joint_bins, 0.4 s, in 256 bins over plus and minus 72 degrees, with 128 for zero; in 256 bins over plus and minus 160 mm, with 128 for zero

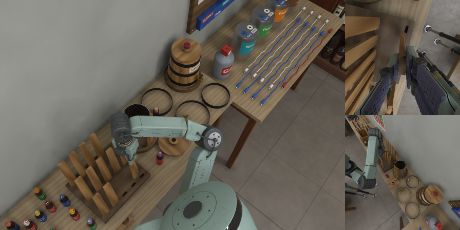R joints 44 117 -54 110 -45 115 130, 522 108 210, -9 -7 -99, -72 -68 11, 10. Torso joints 612. Base. Camera -23 193 1496, 46 -21 -86, -33 -94 6

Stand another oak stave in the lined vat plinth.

150 130 121 118 114 128 60 0 128 128 128 128
